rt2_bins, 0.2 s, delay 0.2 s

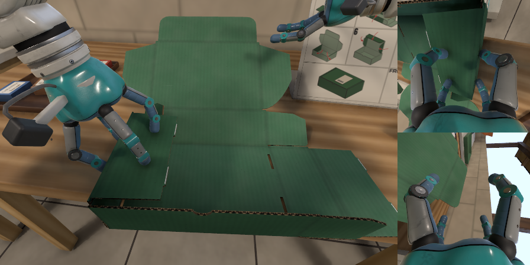R 622 -97 977, 30 93 -20, 72 -9 68, 110, tips 0 -62 124, 62 0 123, 0 61 124, -61 0 123. L 348 138 842, 3 -31 -95, -76 61 -22, 75, tips 0 44 124, 45 0 123, 0 -45 123, -44 0 123. Base. Head 7 42. Camera 160 10 1049, 74 9 -67, 12 -99 0

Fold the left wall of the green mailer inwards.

0 128 152 129 127 128 129 33 128 128 128 128 128 128 128 128 128 128 128 128 128 128 128 128 128 128 107 128 128 128 128 128 128 128 128 128 128 128 128 128 128 128 128 128
